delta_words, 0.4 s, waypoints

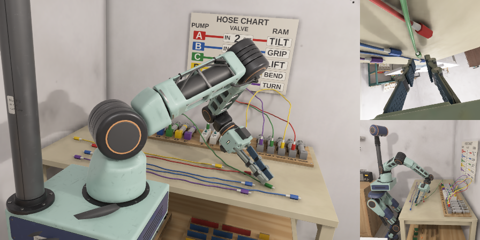R 310 458 893, 60 57 -57, 68 2 73, 27. Camera 1295, 2 31 95, 100 -7 0

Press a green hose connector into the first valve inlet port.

R right 3 down 17 near 3 tipaway 0 close 3
